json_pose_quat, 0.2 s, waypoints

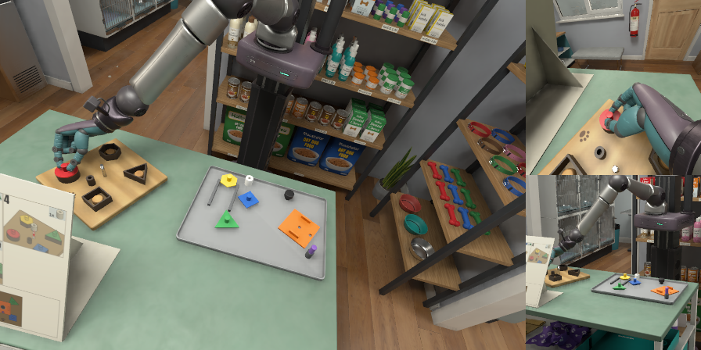R 702 -288 62, 67 9 -74, 14 -99 0, 4, tips 16 33 124, 16 59 126, 6 45 63, -10 43 56, -22 42 51. Base. Camera 997 253 633, -69 -11 -72, -36 91 21
{"arm": {"position": [0.702, -0.288, 0.062], "rotation": [0.026, -0.931, -0.064, -0.359], "gripper": 0.004, "thumb": [0.016, 0.033, 0.124], "index": [0.016, 0.059, 0.126], "middle": [0.006, 0.045, 0.063], "ring": [-0.010, 0.043, 0.056], "little": [-0.022, 0.042, 0.051]}, "base": [0.000, 0.000, 0.000]}

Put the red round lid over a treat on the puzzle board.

{"arm": {"position": [0.702, -0.288, 0.064], "gripper": 0.009, "thumb": [0.016, 0.029, 0.124], "index": [0.016, 0.063, 0.126], "middle": [0.006, 0.045, 0.062], "ring": [-0.010, 0.043, 0.055], "little": [-0.021, 0.041, 0.052]}}
